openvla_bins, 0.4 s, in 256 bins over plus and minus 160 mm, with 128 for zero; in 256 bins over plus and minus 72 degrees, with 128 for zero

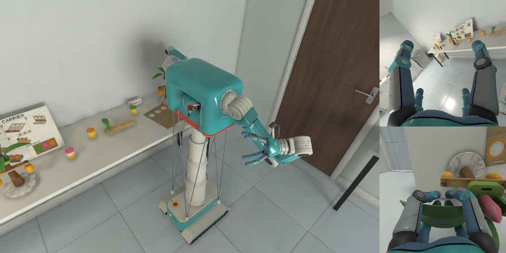R -143 -471 2016, 9 71 70, -99 0 13, 15, tips 0 -15 122, 15 0 122, 0 14 122, -14 0 123. L 225 86 911, -99 4 13, 4 -78 62, 126, tips 0 73 123, 73 0 123, 0 -73 123, -73 0 123. Base. Camera 1163, 2 -77 -64

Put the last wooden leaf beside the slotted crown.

128 126 127 128 128 128 94 128 114 129 142 128 128 128 142 128 115 128 128 128 128 128 128 128 128 255 128 128 128 128 128 128 128 128 128 128 128 128 128 128 128
